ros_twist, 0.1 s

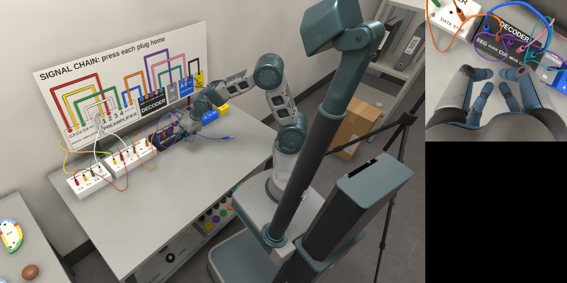R 554 185 103, 37 18 -91, -2 -98 -20, 24, tips 0 -21 157, 21 0 158, 0 21 158, -21 0 157. Base. Camera -282 600 965, 59 -41 -70, -53 -85 6

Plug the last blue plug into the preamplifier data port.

twist: {linear: {x: -0.033, y: -0.194, z: -0.018}, angular: {x: -0.94, y: 0.70, z: 0.48}}
gripper: {position: 0.024}
thumb: {thumb_x: 0.000, thumb_y: 0.000, thumb_z: 0.000}
index: {index_x: 0.000, index_y: 0.000, index_z: 0.000}
middle: {middle_x: 0.000, middle_y: 0.000, middle_z: 0.000}
ring: {ring_x: 0.000, ring_y: 0.000, ring_z: 0.000}
cmd_vel: {linear: {x: 0.000, y: 0.000}, angular: {z: 0.00}}
